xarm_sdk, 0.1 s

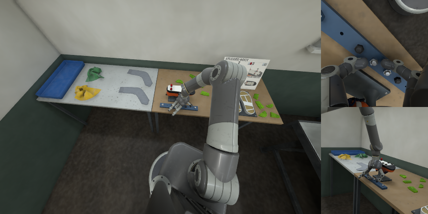R 565 249 18, 0 0 -100, -88 47 0, 28, tips 0 -27 157, 30 125 157, 0 25 159, -30 122 159. Camera -2 186 934, 45 23 -87, 45 -89 0
arm.set_servo_cartesian([564.6, 248.6, 18.3, -179.8, 0.0, -118.3])
arm.set_gripper_position(155)
arm.move_thumb(0.0, -26.5, 157.0)
arm.move_index(30.3, 124.7, 157.0)
arm.move_middle(0.0, 24.6, 158.9)
arm.move_ring(-30.3, 122.4, 159.1)

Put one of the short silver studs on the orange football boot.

arm.set_servo_cartesian([564.1, 248.9, 14.1, -180.0, -0.1, -118.2])
arm.set_gripper_position(113)
arm.move_thumb(0.0, -23.1, 158.0)
arm.move_index(30.3, 124.3, 157.2)
arm.move_middle(0.0, 21.1, 159.9)
arm.move_ring(-30.3, 125.2, 156.3)
